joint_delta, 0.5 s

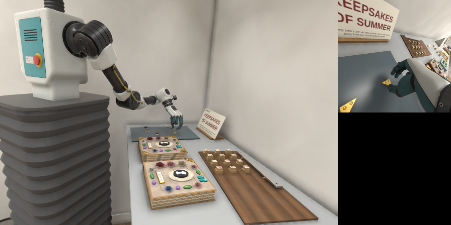R joints 37 -6 51 -41 -98 103, 534 -283 54, 0 0 -100, -21 -98 0, 26, tips 15 27 125, 24 68 125, 6 67 126, -10 40 66, -21 39 59. Torso joints 462. Base. Camera -454 -734 398, 87 44 -23, 46 -88 5

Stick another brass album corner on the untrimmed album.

R497500500501503501500t500500500i499500500m500500500l501500500 B500500500
